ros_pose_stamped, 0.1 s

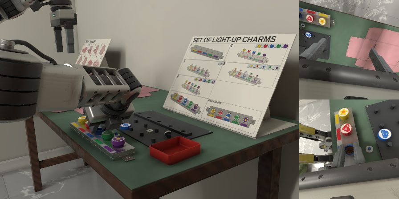R 398 -192 816, 0 76 -65, 100 0 0, 22. L 403 61 1020, 0 0 -100, 0 100 0, 110. Base. Camera 123 -877 1051, 53 82 -22, 84 -55 -3
right_pose: {position: {x: 0.3983, y: -0.1919, z: 0.8156}, orientation: {x: -0.641, y: -0.642, z: -0.297, w: 0.299}}
right_gripper: {position: 0.0221}
left_pose: {position: {x: 0.4034, y: 0.0612, z: 1.0202}, orientation: {x: 0.000, y: -1.000, z: 0.000, w: 0.000}}
left_gripper: {position: 0.1100}
base: {forward: 0.0000, left: 0.0000, turn_left: 0.000}

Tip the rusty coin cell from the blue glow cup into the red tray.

right_pose: {position: {x: 0.3983, y: -0.1919, z: 0.8251}, orientation: {x: -0.640, y: -0.642, z: -0.298, w: 0.299}}
right_gripper: {position: 0.0000}
left_pose: {position: {x: 0.4027, y: 0.0611, z: 1.0207}, orientation: {x: 0.000, y: -1.000, z: 0.000, w: 0.000}}
base: {forward: -0.0002, left: 0.0000, turn_left: 0.000}
